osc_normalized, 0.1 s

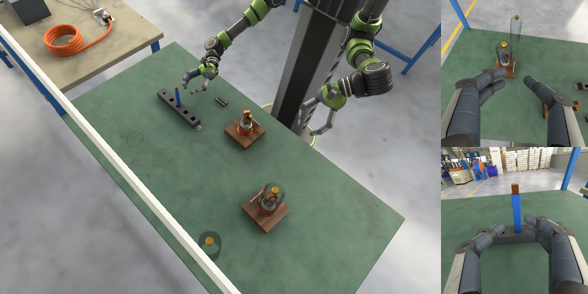R 554 -223 112, 97 -1 -23, 0 -100 1, 32, tips 0 -25 146, 12 24 146, -12 24 147. L 502 317 323, 77 3 -64, 4 -100 0, 29, tips 0 24 146, 12 -22 146, -12 -23 146. Base. Camera 1062 469 1039, -37 -35 -86, -72 69 3

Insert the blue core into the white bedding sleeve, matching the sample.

[0.009, 0.002, -0.004, 0.000, 0.000, 0.000, 0.49, 0.000, 0.000, 0.000, 0.000, 0.000, 0.000, 0.000, 0.000, 0.000, -0.002, 0.000, 0.001, 0.000, 0.000, 0.000, 0.54, 0.000, 0.000, 0.000, 0.000, 0.000, 0.000, 0.000, 0.000, 0.000, 0.000, 0.000, 0.000]
